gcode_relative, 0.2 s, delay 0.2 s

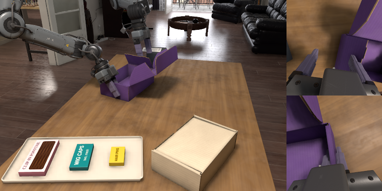R 298 -121 28, 57 -1 -82, -1 -100 0, 13. L 292 142 137, 23 1 -97, 0 -100 -1, 82. Base. Camera 902 -964 552, -44 77 -46, 87 49 -1

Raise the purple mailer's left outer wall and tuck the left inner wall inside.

T1 G91 G1 X0.0 Y0.0 Z0.0 A0.0 B0.0 C0.0 S0.2
T2 G91 G1 X0.3 Y-5.0 Z-2.3 A0.3 B-3.9 C-0.3 S94.0
